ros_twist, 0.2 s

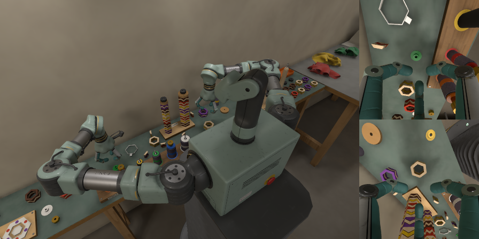R 460 -215 155, 2 0 -100, -44 90 -1, 47, tips 0 -31 132, 27 15 132, -27 16 133. L 491 360 101, -1 0 -100, -80 -60 1, 29, tips 0 23 133, 19 -11 133, -19 -11 132. Base. Camera -229 330 924, 64 -33 -69, -52 -85 -7

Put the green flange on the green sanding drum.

right_twist: {linear: {x: 0.129, y: -0.195, z: -0.036}, angular: {x: 0.01, y: -0.02, z: 0.15}}
right_gripper: {position: 0.047}
right_thumb: {thumb_x: 0.000, thumb_y: 0.000, thumb_z: 0.000}
right_index: {index_x: 0.000, index_y: 0.000, index_z: 0.000}
right_middle: {middle_x: 0.000, middle_y: 0.000, middle_z: 0.000}
left_twist: {linear: {x: 0.011, y: 0.005, z: -0.024}, angular: {x: -0.02, y: -0.02, z: 0.10}}
left_gripper: {position: 0.029}
left_thumb: {thumb_x: 0.000, thumb_y: 0.000, thumb_z: 0.000}
left_index: {index_x: 0.000, index_y: 0.000, index_z: 0.000}
left_middle: {middle_x: 0.000, middle_y: 0.000, middle_z: 0.000}
cmd_vel: {linear: {x: 0.000, y: 0.000}, angular: {z: 0.00}}
